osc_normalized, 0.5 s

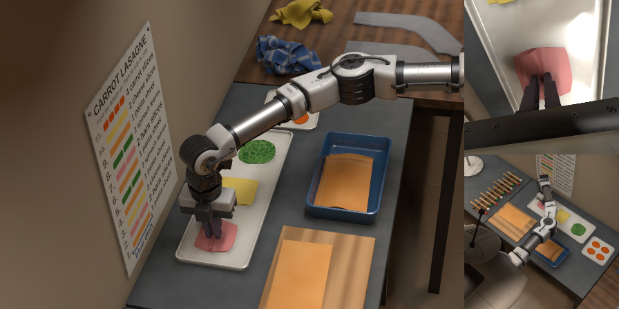R 857 250 820, -1 -2 -100, -100 -3 1, 9. Base. Camera 403 1284 1980, 27 -72 -64, -96 -28 -9

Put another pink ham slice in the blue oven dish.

[-0.001, 0.001, 0.000, 0.007, -0.005, -0.001, 0.92, 0.000, 0.000, 0.000]
